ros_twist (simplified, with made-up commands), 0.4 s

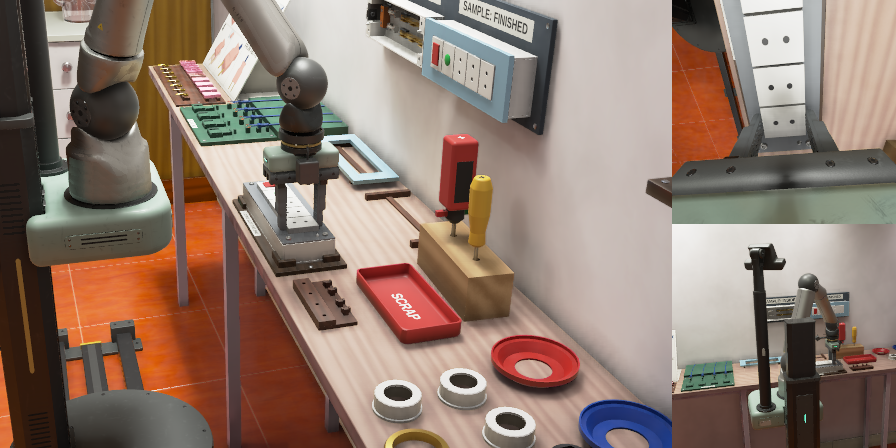R 310 -293 61, 0 0 -100, 100 0 0, 49. Base. Camera -59 -1523 619, 30 86 -40, 95 -32 3

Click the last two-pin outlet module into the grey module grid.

twist: {linear: {x: 0.000, y: 0.000, z: 0.015}, angular: {x: 0.00, y: -0.01, z: 0.00}}
gripper: {position: 0.064}
cmd_vel: {linear: {x: 0.000, y: 0.000}, angular: {z: 0.000}}
